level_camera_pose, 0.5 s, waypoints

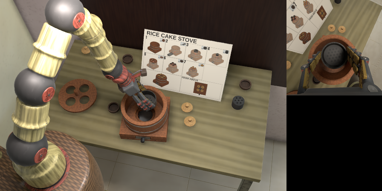R -94 1382 855, 41 91 6, 26 -5 -96, 88. Base. Camera 2368, -7 85 53, 100 8 0
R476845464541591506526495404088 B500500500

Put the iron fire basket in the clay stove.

R472864464540591507529494405081
